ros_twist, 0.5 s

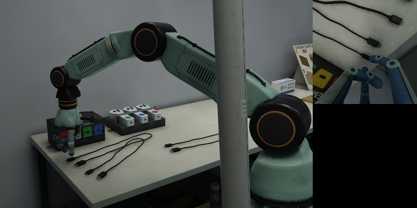R 571 275 41, -1 0 -100, -20 98 0, 31, tips 0 28 103, 18 10 146, -18 10 146. Base. Camera -467 661 525, 78 -56 -29, -58 -82 1

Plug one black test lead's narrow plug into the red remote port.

twist: {linear: {x: 0.000, y: -0.016, z: -0.017}, angular: {x: 0.00, y: 0.00, z: 0.00}}
gripper: {position: 0.030}
thumb: {thumb_x: 0.000, thumb_y: 0.000, thumb_z: 0.000}
index: {index_x: 0.000, index_y: 0.000, index_z: 0.000}
middle: {middle_x: 0.000, middle_y: 0.000, middle_z: 0.000}
cmd_vel: {linear: {x: 0.000, y: 0.000}, angular: {z: 0.000}}
